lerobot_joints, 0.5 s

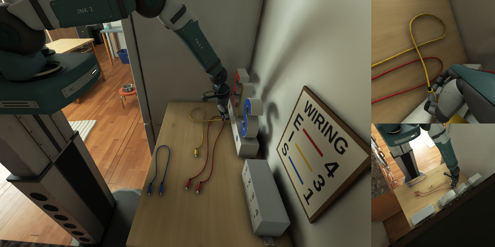R joints -22 74 69 18 -81, 659 205 36, 37 -49 -79, -1 85 -53, 2, tips 18 34 107, 19 57 108, 7 46 61. Torso joints 869. Base. Camera 503 -454 541, -5 78 -62, 100 5 -3
{"j1.pos": -21.7, "j2.pos": 74.3, "j3.pos": 69.3, "j4.pos": 18.0, "j5.pos": -81.1, "grip.pos": 2, "thumb_x.pos": 17.9, "thumb_y.pos": 34.4, "thumb_z.pos": 106.8, "index_x.pos": 18.7, "index_y.pos": 56.5, "index_z.pos": 108.4, "middle_x.pos": 6.7, "middle_y.pos": 45.7, "middle_z.pos": 61.3, "t1.pos": 868.9, "forward.pos": 0.0, "left.pos": 0.0, "turn_left.pos": 0.0}

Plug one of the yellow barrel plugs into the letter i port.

{"j1.pos": -21.6, "j2.pos": 75.3, "j3.pos": 66.3, "j4.pos": 20.0, "j5.pos": -81.2, "grip.pos": 0, "thumb_x.pos": 18.0, "thumb_y.pos": 45.8, "thumb_z.pos": 100.5, "index_x.pos": 20.7, "index_y.pos": 45.7, "index_z.pos": 101.3, "middle_x.pos": 6.7, "middle_y.pos": 45.3, "middle_z.pos": 61.7, "t1.pos": 868.9, "forward.pos": 0.2, "left.pos": 0.0, "turn_left.pos": 0.0}
